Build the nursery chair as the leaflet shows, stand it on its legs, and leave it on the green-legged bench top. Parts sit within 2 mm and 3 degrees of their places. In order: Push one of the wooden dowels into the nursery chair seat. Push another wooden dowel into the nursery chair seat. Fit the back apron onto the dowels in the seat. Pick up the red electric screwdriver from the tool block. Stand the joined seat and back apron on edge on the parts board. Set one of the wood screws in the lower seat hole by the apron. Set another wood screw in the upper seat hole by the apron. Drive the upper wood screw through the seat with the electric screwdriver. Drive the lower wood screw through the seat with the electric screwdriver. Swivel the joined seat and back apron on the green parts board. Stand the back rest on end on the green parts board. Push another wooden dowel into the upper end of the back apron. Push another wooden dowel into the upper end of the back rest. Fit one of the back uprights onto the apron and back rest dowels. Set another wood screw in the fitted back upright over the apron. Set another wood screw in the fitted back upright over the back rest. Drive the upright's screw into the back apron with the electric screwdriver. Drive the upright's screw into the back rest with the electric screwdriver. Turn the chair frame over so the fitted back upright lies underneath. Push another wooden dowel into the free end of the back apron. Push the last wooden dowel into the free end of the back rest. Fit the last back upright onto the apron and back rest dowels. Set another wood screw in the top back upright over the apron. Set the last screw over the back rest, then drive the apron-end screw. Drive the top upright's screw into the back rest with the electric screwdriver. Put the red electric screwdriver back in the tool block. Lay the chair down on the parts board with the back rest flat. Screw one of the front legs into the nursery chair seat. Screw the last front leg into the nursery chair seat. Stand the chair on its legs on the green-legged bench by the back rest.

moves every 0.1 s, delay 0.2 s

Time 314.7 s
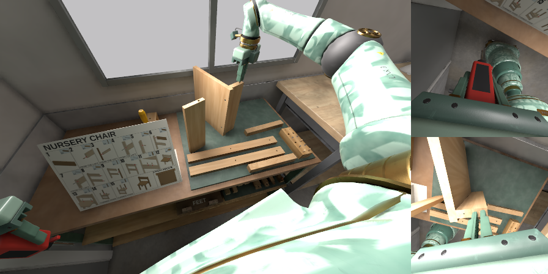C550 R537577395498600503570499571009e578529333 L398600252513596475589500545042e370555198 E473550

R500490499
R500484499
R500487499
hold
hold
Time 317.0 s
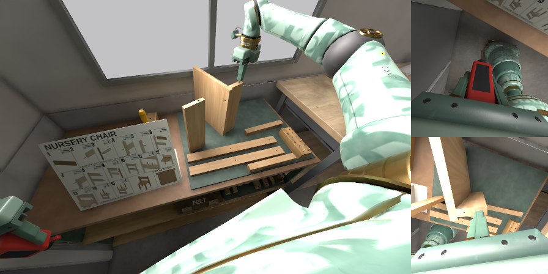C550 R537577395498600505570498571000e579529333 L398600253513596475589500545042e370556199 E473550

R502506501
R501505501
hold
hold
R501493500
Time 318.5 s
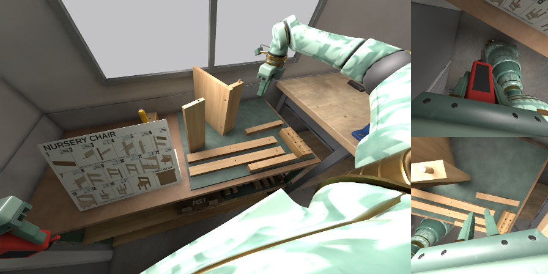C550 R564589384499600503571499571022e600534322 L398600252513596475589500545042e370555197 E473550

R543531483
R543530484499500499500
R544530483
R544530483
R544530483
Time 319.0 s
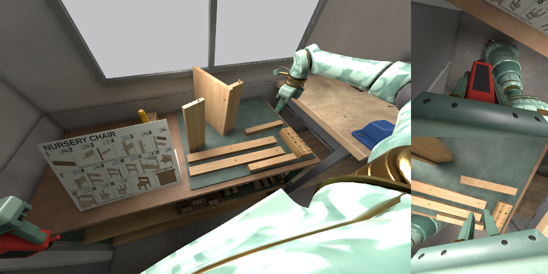C550 R586605376500600501570499571022e613539310 L398600252513596475589500545042e370555197 E473550

R544530484
R544531484
R543530484
R542529484
R537525486500500499500
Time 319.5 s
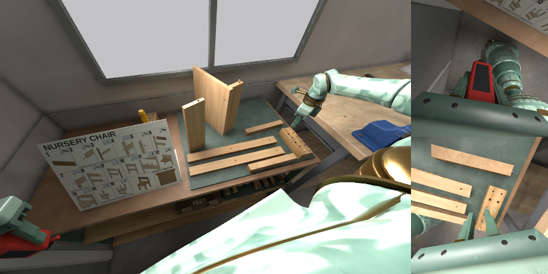C550 R609622367499600501570500571022e620540300 L398600252513596475589500545042e370555197 E473550

R530521488
R519513493
R509506497
R503502498
R501500499
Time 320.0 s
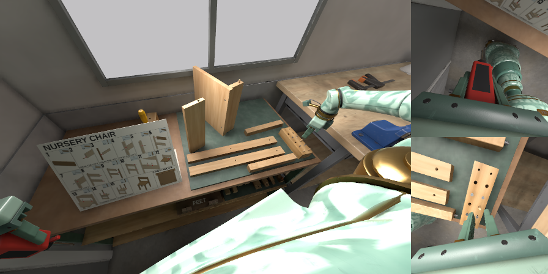C550 R625632362500600500570500571022e621541298 L398600252513596475589500545042e370555197 E473550

hold
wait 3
R499500500
hold
R499499500
hold
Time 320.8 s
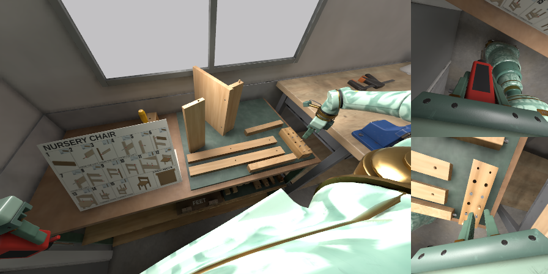C550 R625633361500600500570500571022e621541298 L398600252513596475589500545042e370555198 E473550

hold
hold
R501510500
R501518500
R501519501
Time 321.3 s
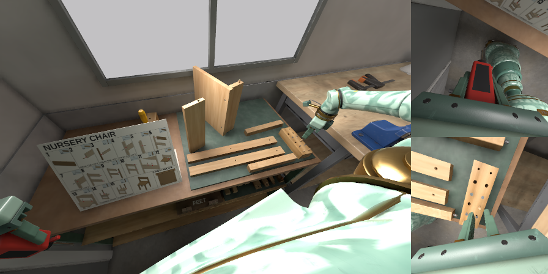C550 R625633362500600501570500571022e621541298 L398600252513596475589500545042e370555198 E473550

R501516500
R501514500
R501512500
R500507500
hold
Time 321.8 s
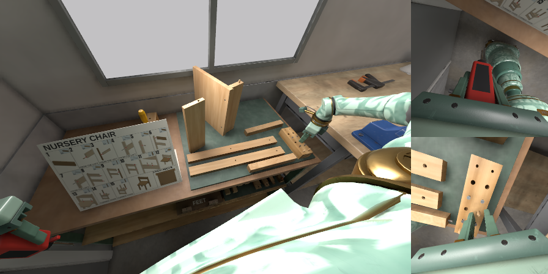C550 R625642362500600500570500571022e618544303 L398600252513596475589500545042e370555198 E473550

hold
R500499499500500500495
hold
R500500500500500500495
hold
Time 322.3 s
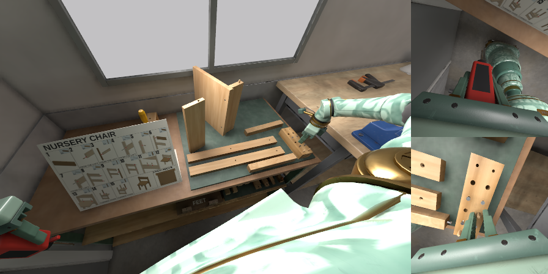C550 R625643361500600500570500571017e618545303 L398600252513596475589500545042e370555198 E473550

R500499500500500500497
hold
R501500500500500500497
hold
R500500499
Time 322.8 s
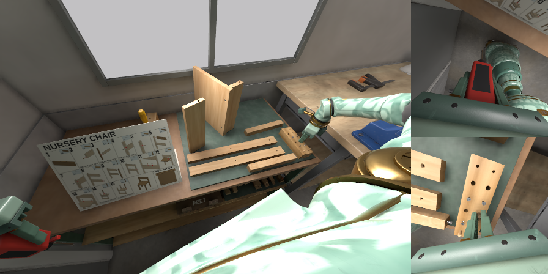C550 R625643362500600500570500571007e618545303 L398600252513596475589500545042e370555197 E473550

hold
hold
hold
hold
hold
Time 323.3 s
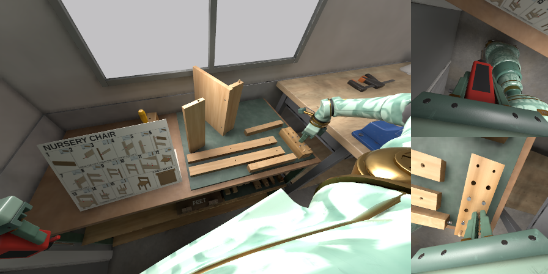C550 R625643361500600500570500571006e618545303 L398600252513596475589500545042e370555198 E473550

hold
R501488500
R499476499
R491469499
R481468499
R470465500
R463463499
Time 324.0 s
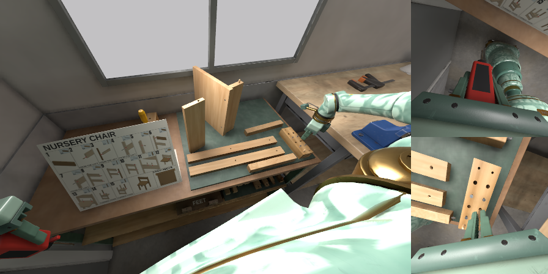C550 R624635361500600500570500571006e621542300 L398600252513596475589500545042e370555198 E473550

R460463499
R459463499
R459462499
R458462499
R458462499499500501500
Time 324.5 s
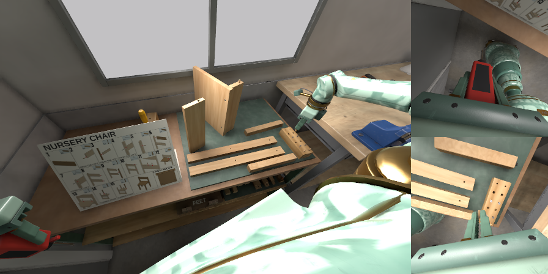C550 R605616361501600501570499571006e624538294 L398600252513596475589500545042e370555198 E473550

R458463499
R459463499
R459462499499500500500
R459463499
R457464500
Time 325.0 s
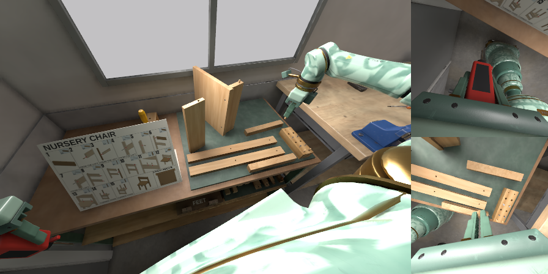C550 R584596361500600501571499571006e621537298 L398600252513596475589500545042e370555198 E473550

R455468500e481494527
R453472499e478490528
R450476499e474491528
R448481499
R446487500
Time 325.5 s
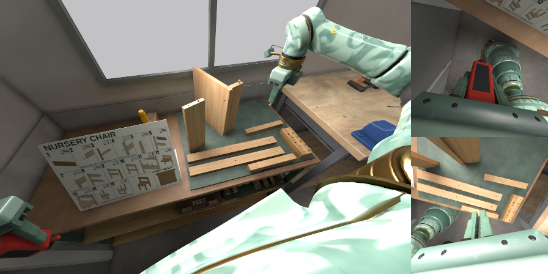C550 R560579361501600501571499571006e612536311 L398601252513596475589500545042e370556198 E473550

R446492499
R445495499
R445497499
R445498500
R445498500500500500500
